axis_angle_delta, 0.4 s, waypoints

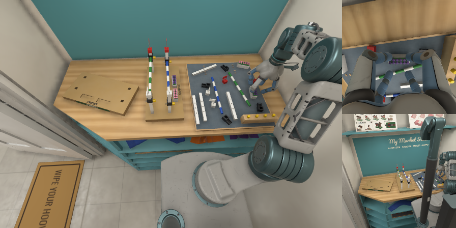R 496 -311 71, 0 0 -100, -60 80 0, 54, tips 0 -36 157, 37 0 157, 0 37 157, -37 0 157. Base. Camera 7 160 673, 50 -3 -87, -5 -100 0

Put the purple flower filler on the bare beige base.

position: 0.0 -0.1 -0.6; rotation: -0.52 -0.69 -0.50 0.2; gripper: 5.6; thumb: 0.0 -0.1 0.0; index: 0.0 0.0 0.0; middle: 0.0 0.1 0.0; ring: 0.0 0.0 0.0
base: 0.0 0.0 0.0
